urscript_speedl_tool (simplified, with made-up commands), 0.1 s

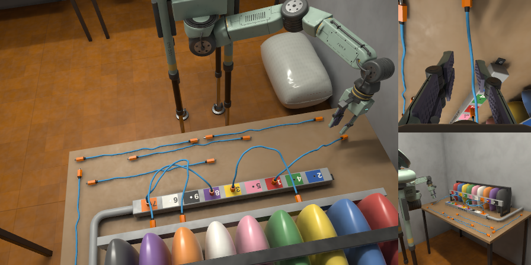R 456 948 608, -19 97 -18, 49 -7 -87, 30. Base. Camera 1078, -5 85 53, 100 5 0

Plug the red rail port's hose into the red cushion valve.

speedl(in_tool([0.193, 0.044, 0.115, 0.01, 0.04, -0.70]), a=5)
rq_move(192)
set_base([0.000, 0.000, 0.00])
